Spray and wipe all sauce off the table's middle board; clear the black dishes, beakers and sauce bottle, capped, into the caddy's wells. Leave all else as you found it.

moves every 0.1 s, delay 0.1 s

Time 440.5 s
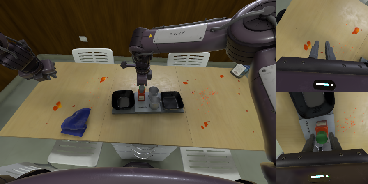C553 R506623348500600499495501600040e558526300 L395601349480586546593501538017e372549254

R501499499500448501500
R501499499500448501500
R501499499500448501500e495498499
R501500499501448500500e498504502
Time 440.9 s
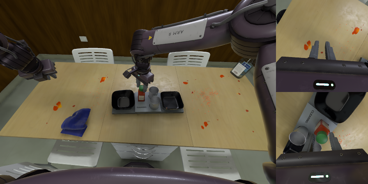C553 R506623348500600499426501567040e555521298 L395601349480586546593501538017e372549254

R501500499501448501500e499505502
R501499499500448501500e499503501
R501499499500448501500e498503501
R501499499500448501500e497502501
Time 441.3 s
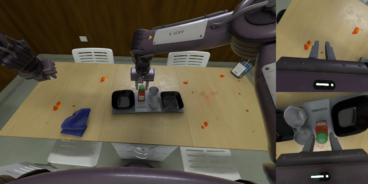C553 R506623348499600499400499495040e556522298 L395601349480586546593501538017e372549254

R501500498500448500500e496501500
R501499499501448500500e496502501
R501499499501448501500e498502501
R501499499500448501500e497501500
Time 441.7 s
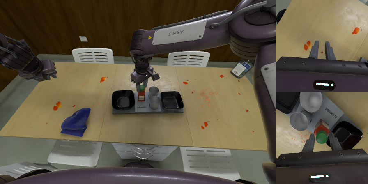C553 R506623348500600499433499425040e556521298 L395601349480586546593501538017e373549254

R501499499500448501500e496501500
R501499499500448501500e497502501
R501500498500448501500e497502501
R501500498500447501500e498503501
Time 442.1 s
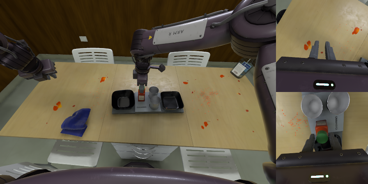C553 R506623348499600499506499400040e556521298 L395601349480586546593501538017e372549254

R501499499501448500500e496501500
R501499499501452500500
R501499499500469500500
hold
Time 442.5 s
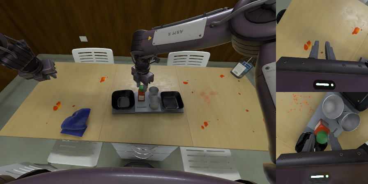C553 R506623348500600499571499430040e555520297 L395601349480586546593501538017e372549254

hold
R501500499500501501460
hold
R501499499500500500500
